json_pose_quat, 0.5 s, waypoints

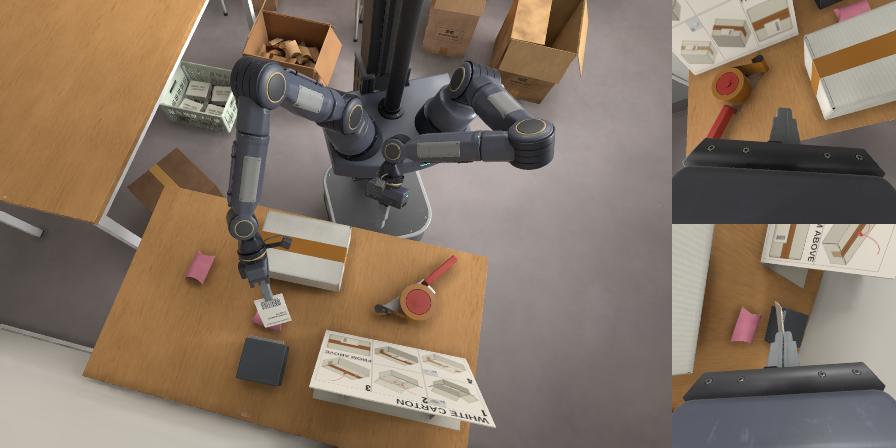R 505 -492 203, 66 4 -75, 75 2 66, 0. L 366 -148 168, 61 -30 -73, -66 -71 -26, 0. Base. Camera 721 -351 1226, -34 7 -94, 22 98 -1
{"right": {"position": [0.505, -0.492, 0.203], "rotation": [0.239, 0.650, 0.673, 0.259], "gripper": 0.000}, "left": {"position": [0.366, -0.148, 0.168], "rotation": [0.012, 0.849, -0.382, 0.364], "gripper": 0.000}, "base": [0.000, 0.000, 0.000]}

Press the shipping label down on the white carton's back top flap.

{"right": {"position": [0.431, -0.461, 0.216], "rotation": [0.148, 0.479, 0.794, 0.344]}, "left": {"position": [0.328, -0.245, 0.180], "rotation": [0.105, 0.886, -0.262, 0.368]}}
